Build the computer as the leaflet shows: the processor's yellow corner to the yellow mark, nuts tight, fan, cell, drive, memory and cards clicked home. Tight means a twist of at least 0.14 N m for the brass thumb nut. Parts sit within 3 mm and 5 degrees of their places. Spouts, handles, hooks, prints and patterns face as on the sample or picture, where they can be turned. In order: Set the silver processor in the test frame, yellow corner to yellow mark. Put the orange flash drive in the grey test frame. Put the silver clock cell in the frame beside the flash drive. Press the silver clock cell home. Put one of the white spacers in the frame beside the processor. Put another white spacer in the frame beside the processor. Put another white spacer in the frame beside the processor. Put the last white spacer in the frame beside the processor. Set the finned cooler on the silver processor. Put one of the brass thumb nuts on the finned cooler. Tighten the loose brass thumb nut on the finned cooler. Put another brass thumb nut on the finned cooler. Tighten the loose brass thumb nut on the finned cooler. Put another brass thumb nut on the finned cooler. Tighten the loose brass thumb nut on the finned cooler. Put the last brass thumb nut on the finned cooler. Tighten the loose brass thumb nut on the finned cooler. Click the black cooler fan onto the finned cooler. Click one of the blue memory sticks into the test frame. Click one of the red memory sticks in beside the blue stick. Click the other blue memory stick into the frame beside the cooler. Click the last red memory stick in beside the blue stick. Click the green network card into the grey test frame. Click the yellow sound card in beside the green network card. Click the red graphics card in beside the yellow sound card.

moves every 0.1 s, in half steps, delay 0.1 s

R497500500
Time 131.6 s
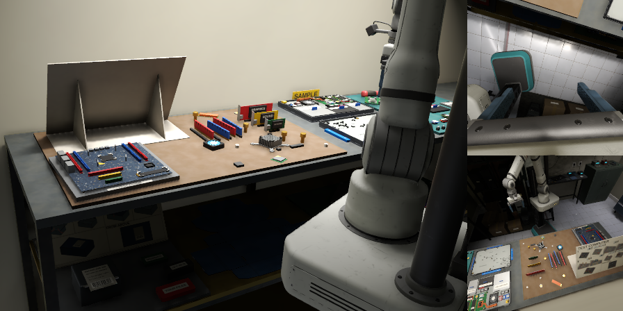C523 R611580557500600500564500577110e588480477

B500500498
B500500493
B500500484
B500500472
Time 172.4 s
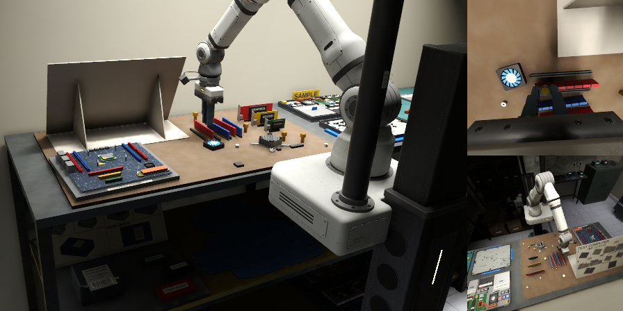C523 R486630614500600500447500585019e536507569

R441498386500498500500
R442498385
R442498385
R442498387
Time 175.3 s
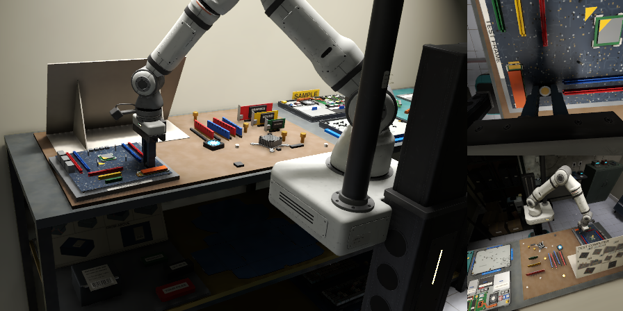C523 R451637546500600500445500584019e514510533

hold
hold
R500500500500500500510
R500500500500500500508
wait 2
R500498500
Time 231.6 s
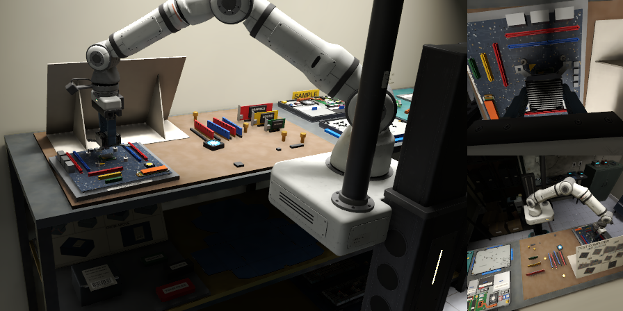C523 R420626555500600500446500584055e502526537

R500512500
hold
R501502501
hold
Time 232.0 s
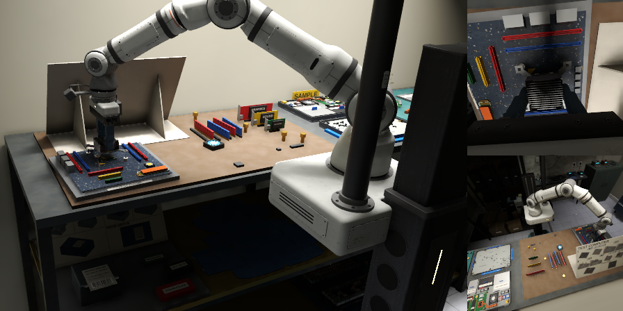C523 R420629555500600500445500584055e501528537

hold
R501500499
R501504499
R501508499500498500500
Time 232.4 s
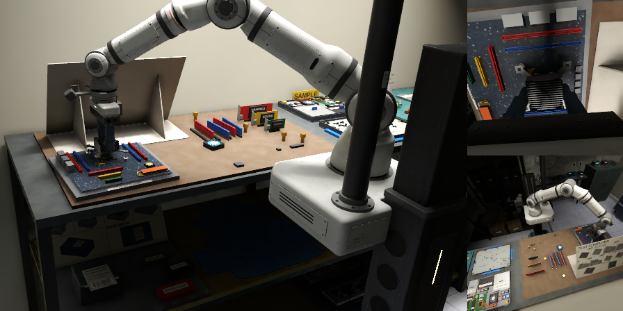C523 R420630555500600500446500584055e501528537

R500510500
R500512500
R500512500
R500510500
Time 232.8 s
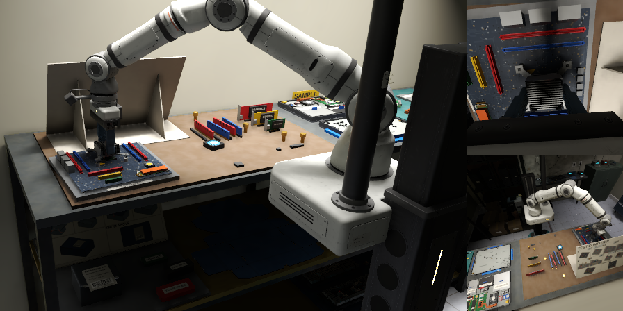C523 R420632555500600500445500583055e501529537

R500506500
R501504499
R501502499
hold
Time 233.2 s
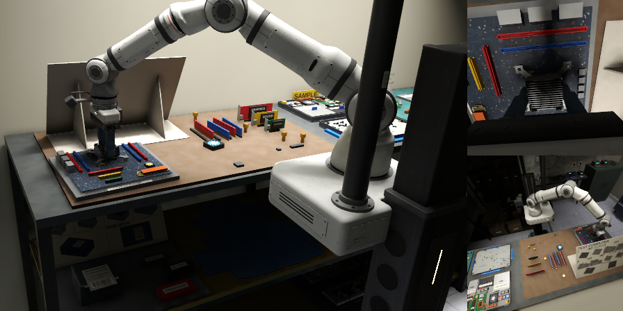C523 R420634555500600500445500583055e500530537

R500500500
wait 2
R500502500500500500510
R500502500500500500508
hold
R500500500
hold
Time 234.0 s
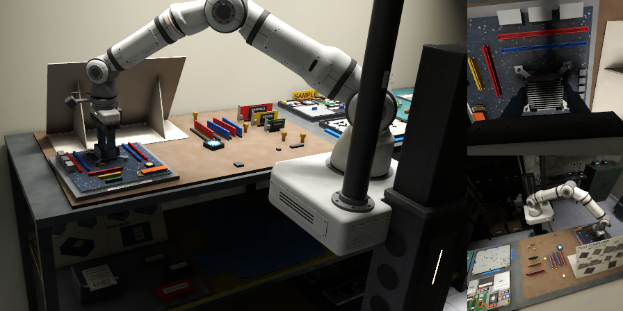C523 R420634555500600500445500583063e500530538

hold
R500494500
R500482500
R503462503
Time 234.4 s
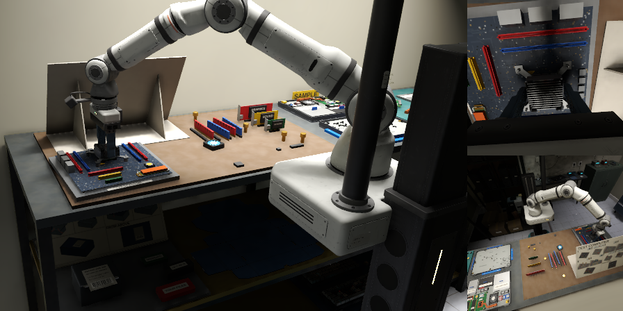C523 R420634555500600500445500583063e500530538

R507442504
R517438514500496500467
R534454528500492500500
R556472546500488500500
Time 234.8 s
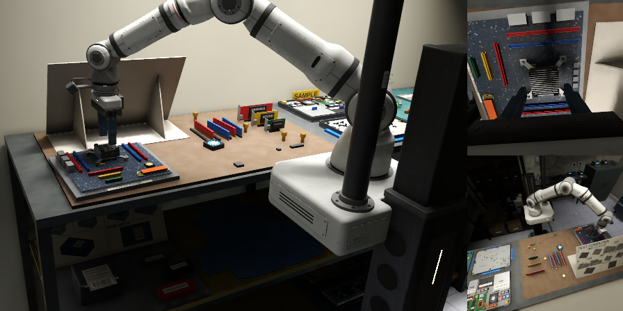C523 R422623556500600500444500583061e504524538

R576480560500484500500
R590484571500482500500
R594486575500480500500
R594486578501478499500
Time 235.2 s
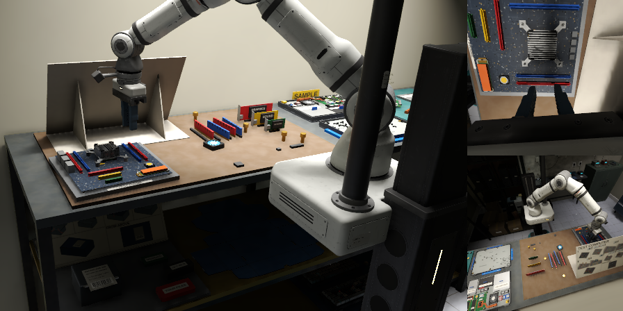C523 R437618568499600500435500576030e514513543

R596486580501478499500
R597486578501480499500
R597486578500480500500
R594486578499478499500
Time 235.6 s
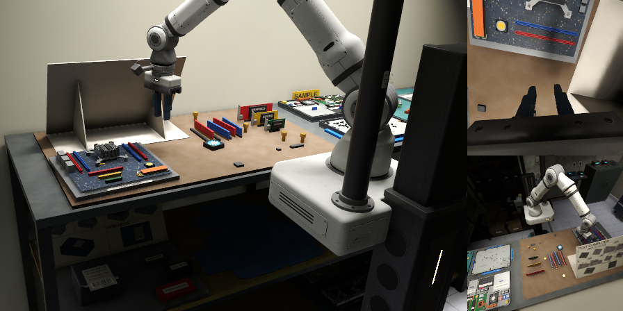C523 R457616585499600500424500565030e526503550

R594486578500478497500
R594486578501480499500
R594484578501480499500
R580490581501482499500
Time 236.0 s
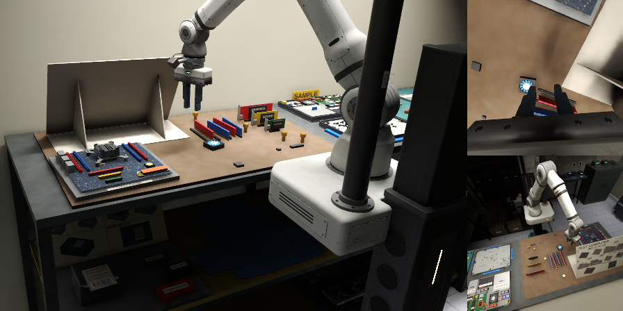C523 R478613602500600499414500552030e538498556

R557498587501484499500
R525510592500488500500
R493520599500494500500
R470528605
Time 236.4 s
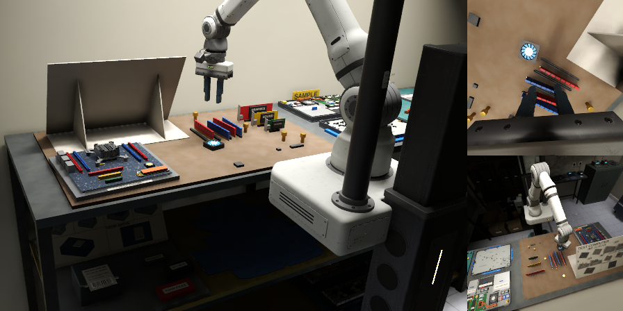C523 R491612621500600499409500541030e543499565

R456534608
R450534608
R447534605
R453532594
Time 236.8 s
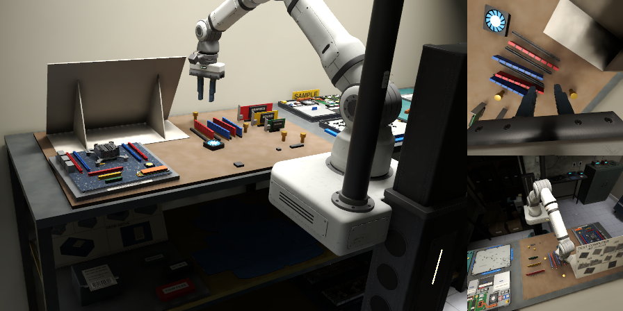C523 R483619644500600499409500540030e536517580

R461530577
R472528554
R483530531
R493528513
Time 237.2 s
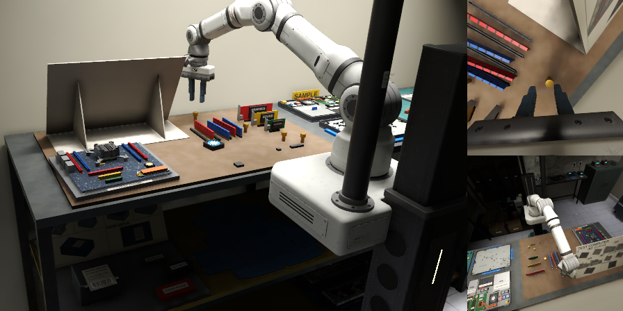C523 R475626661500600499409501540030e530538591

R499520504
R500512500
hold
hold
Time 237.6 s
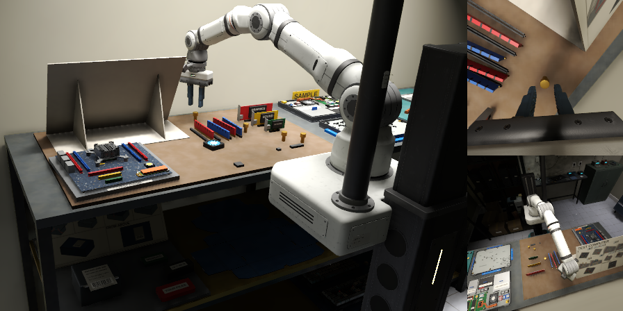C523 R474630663500600500409500541030e529542593

hold
hold
R500500500
R500504500500496500500
R500512500500490500500
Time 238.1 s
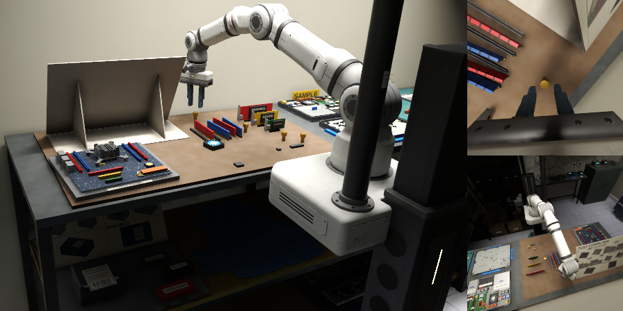C523 R474631662500600500408500540030e529542593

R500518500500486500500
R501524499500484500500
R501524499501486499500
R500520500
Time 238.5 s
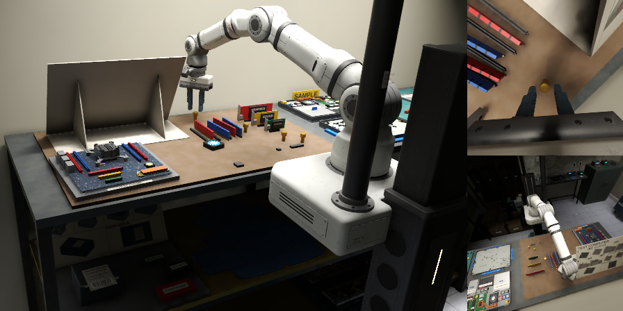C523 R474635662500600500405500531030e529544593

R500512500
R500506500
hold
hold
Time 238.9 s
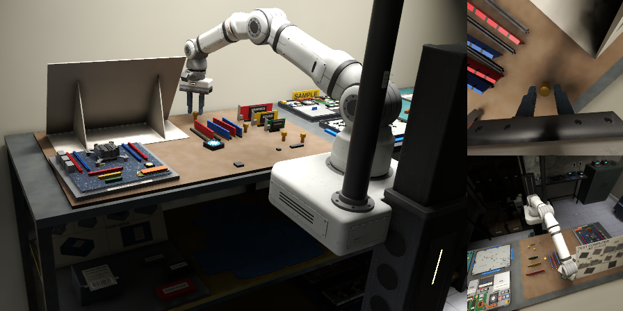C523 R474638662501600500404500529030e528546593

R500498500500500500484
hold
hold
hold
hold
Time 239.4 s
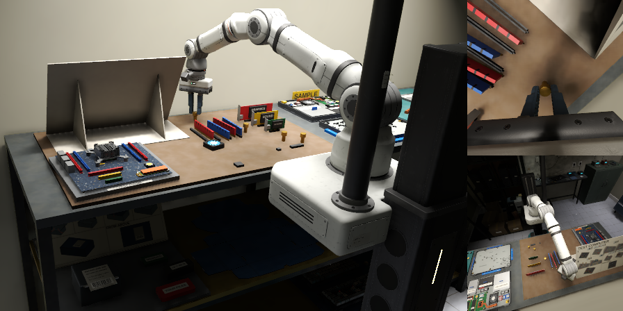C523 R474637662501600500404500529018e528546593

hold
R501500499500500500495
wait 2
R500500500
hold
